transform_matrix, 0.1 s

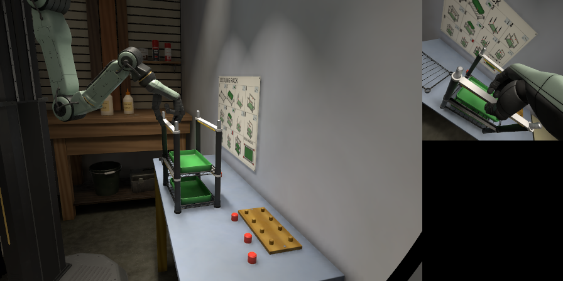R 518 -7 305, 2 0 -100, 91 42 2, 23, tips 19 35 148, 30 77 150, 8 77 149, -13 49 77. Base. Camera 785 -1017 476, -9 97 -23, 99 10 2
matrix: -0.420 0.907 0.025 0.518 0.908 0.420 0.002 -0.007 -0.008 0.023 -1.000 0.305; gripper: 0.023; thumb: 0.019 0.035 0.148; index: 0.030 0.077 0.150; middle: 0.008 0.077 0.149; ring: -0.013 0.049 0.077
base: 0.000 0.000 0.000

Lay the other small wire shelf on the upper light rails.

matrix: -0.420 0.907 0.025 0.519 0.908 0.420 0.002 -0.007 -0.008 0.024 -1.000 0.316; gripper: 0.024; thumb: 0.019 0.034 0.148; index: 0.030 0.078 0.150; middle: 0.008 0.078 0.149; ring: -0.013 0.049 0.080
